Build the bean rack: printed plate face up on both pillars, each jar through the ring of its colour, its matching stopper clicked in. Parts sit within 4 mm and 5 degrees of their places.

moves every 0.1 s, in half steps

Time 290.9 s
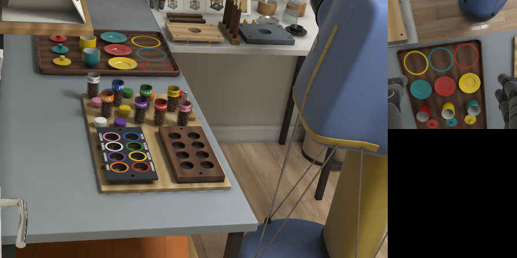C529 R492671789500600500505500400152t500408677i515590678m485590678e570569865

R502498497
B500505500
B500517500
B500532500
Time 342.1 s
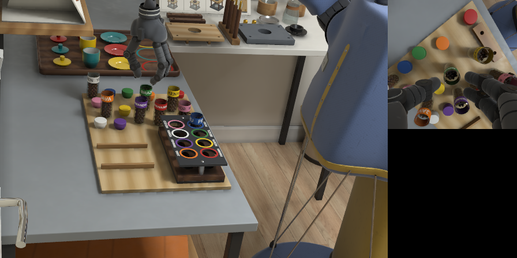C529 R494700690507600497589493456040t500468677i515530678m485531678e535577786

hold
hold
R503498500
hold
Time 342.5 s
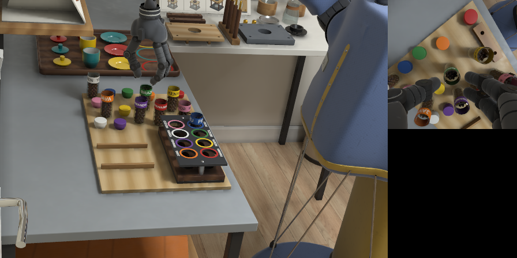C529 R494700690506600497589493456040t500468677i515530678m485531678e535577785

R501508498
R501526498
R501540498
R503542500
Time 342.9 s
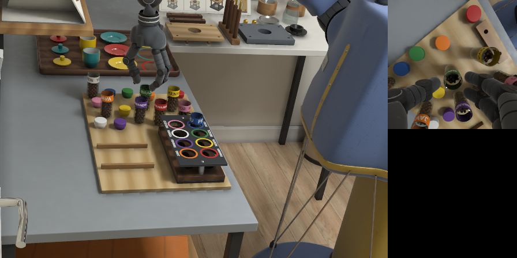C529 R494705690506600497589493456040t500468677i515530678m485531678e532580785

R503532500t500508500i500492500m500491500
R504518498t500512500i500488500m500487500
Rt500512500i500488500
Rt500503499i500498499m500497499
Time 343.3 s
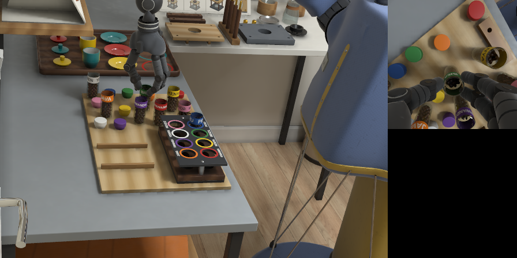C529 R494710690506600497589493456027t500474678i515524679m485524679e530582785

R501500498t500508496i500496497m500494497
Rt500514494i500492496m500490495
Ri500491497
Rt500514495i500489497m500488496
hold
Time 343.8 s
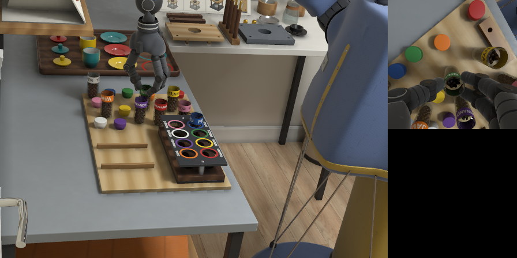C529 R494710690506600497589493456025t500476676i515523677m485524678e530583785

R503488500e504492501
R503470500e512484501
R506448495e516476502
R510428490e523468499
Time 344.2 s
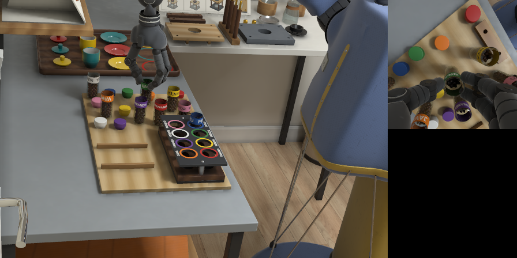C529 R494703690506600497589493456025t500476676i515523677m485524678e533579785

R520414475e525458489
R538416453e522460476
R554428435e516464464
R562444426e509472457
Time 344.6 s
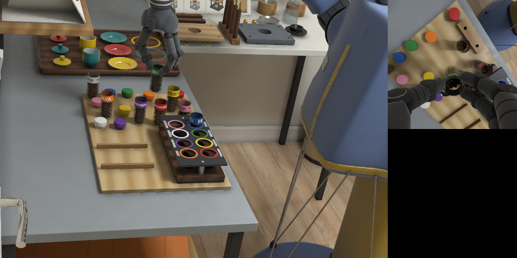C529 R501688681506600497589494455025t500476676i515523677m485524678e538570781

R568458418e503478451
R569468417e498484447
R573476415e495488445
R574482413e493492441
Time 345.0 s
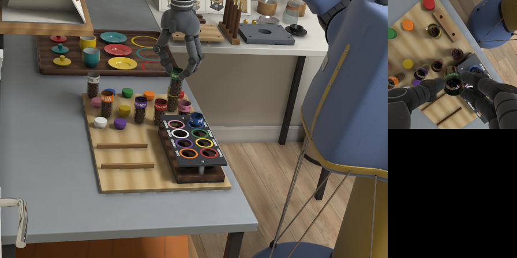C529 R517681662506600498589494455025t500476676i515523677m485524678e539565769

R574490413e491496437
R572498413e489500436
R568510418e485508435
R562524426e483516438
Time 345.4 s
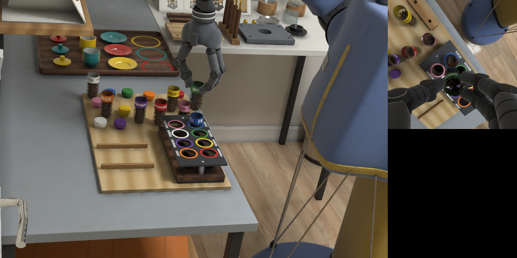C529 R529681647506600498589494455025t500476676i515523677m485524678e537564754

R546534446e479522453
R523538475e476526478
R507530493e480522498
R503516500e488514503
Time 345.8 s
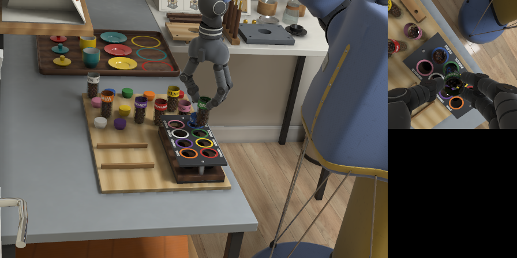C529 R535689640506600498589494455025t500476676i515523677m485524678e533568747

Re495506504
hold
hold
hold
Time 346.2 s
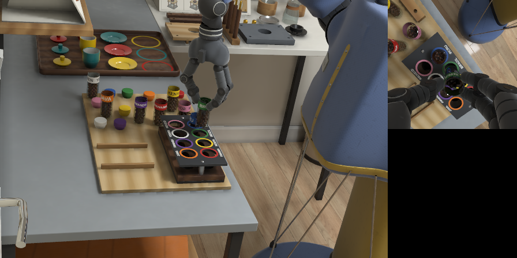C529 R535689640506600497589493456025t500476676i515523677m485524678e533568747

R500510500498500499500
R502524501
R502530501
R501532498
